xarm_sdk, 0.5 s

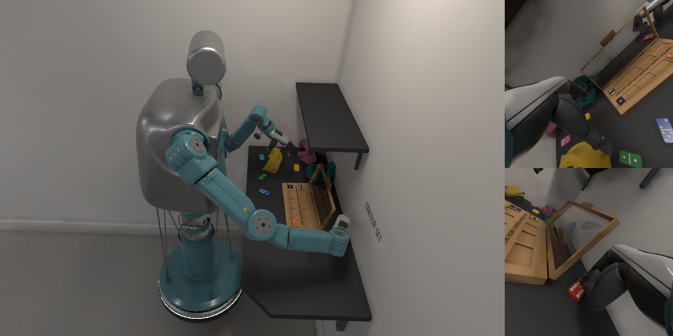R 606 -151 18, 11 43 -90, 50 75 42, 0, tips 21 44 80, 17 47 124, 6 44 75. L 379 157 149, 0 0 -100, -100 0 0, 96, tips 15 12 123, 21 -106 124, 4 -106 125. Base. Camera 262 -981 961, 0 79 -61, 100 2 3
right.set_servo_cartesian([605.8, -151.4, 18.2, 154.9, -7.8, 149.9])
right.set_gripper_position(0)
right.move_thumb(21.2, 43.8, 80.3)
right.move_index(17.4, 46.6, 124.1)
right.move_middle(6.0, 43.6, 74.5)
left.set_servo_cartesian([378.6, 157.1, 148.6, 180.0, 0.0, -90.0])
left.set_gripper_position(850)
left.move_thumb(15.1, 12.0, 123.1)
left.move_index(21.2, -105.7, 124.2)
left.move_middle(4.1, -106.2, 125.3)
base.move(0.0, 0.0, 0.0)

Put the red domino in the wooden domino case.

right.set_servo_cartesian([605.7, -151.4, 18.2, 155.1, -7.8, 150.0])
right.move_thumb(21.5, 44.7, 80.9)
right.move_index(17.4, 48.6, 125.1)
right.move_middle(5.9, 43.4, 74.7)
left.set_servo_cartesian([378.9, 157.0, 148.3, 180.0, 0.0, -90.0])
base.move(-0.3, 0.1, 0.0)
